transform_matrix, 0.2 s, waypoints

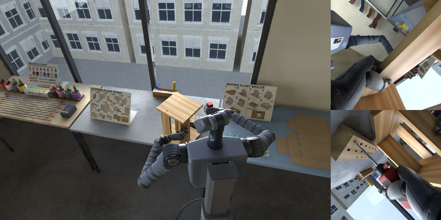R 679 -100 999, 98 18 -9, -20 94 -28, 0, tips 24 33 125, 21 47 113, 5 33 94, -8 32 94, -26 43 104. L 458 113 1002, 76 -60 25, 62 78 0, 11, tips 16 -32 124, 22 -58 125, 4 -59 125, -12 -58 121, -26 -56 108. Base. Camera -663 231 2225, 74 1 -67, -6 -100 -8
right matrix: -0.031 -0.197 0.980 0.679 -0.289 0.940 0.180 -0.100 -0.957 -0.278 -0.086 0.999; gripper: 0.000; thumb: 0.024 0.033 0.125; index: 0.021 0.047 0.113; middle: 0.005 0.033 0.094; ring: -0.008 0.032 0.094; little: -0.026 0.043 0.104
left matrix: 0.197 0.622 0.758 0.458 -0.152 0.783 -0.603 0.113 -0.969 0.004 0.249 1.002; gripper: 0.011; thumb: 0.016 -0.032 0.124; index: 0.022 -0.058 0.125; middle: 0.004 -0.059 0.125; ring: -0.012 -0.058 0.121; little: -0.026 -0.056 0.108
base: 0.000 0.000 0.000

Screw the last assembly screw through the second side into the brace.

right matrix: -0.033 -0.197 0.980 0.678 -0.288 0.940 0.180 -0.100 -0.957 -0.277 -0.088 0.995; thumb: 0.020 0.054 0.119; index: 0.019 0.033 0.104; middle: 0.006 0.026 0.078; ring: -0.006 0.025 0.085; little: -0.017 0.036 0.098
left matrix: 0.195 0.617 0.762 0.457 -0.153 0.787 -0.598 0.113 -0.969 0.000 0.248 1.001; gripper: 0.000; thumb: 0.023 -0.084 0.088; index: 0.019 -0.031 0.110; middle: 0.005 -0.048 0.121; ring: -0.012 -0.054 0.119; little: -0.025 -0.054 0.107
